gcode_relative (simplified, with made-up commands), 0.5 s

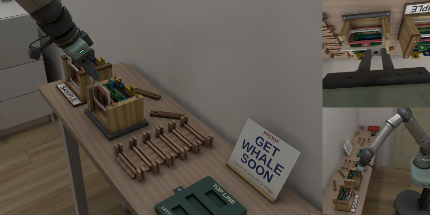R 581 257 158, 44 -2 -90, 0 100 -2, 24. Camera 253 -512 612, 49 66 -57, 82 -58 2

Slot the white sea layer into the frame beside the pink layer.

G91 G1 X-0.2 Y0.1 Z-36.5 A0.0 B0.0 C0.0 S13.6
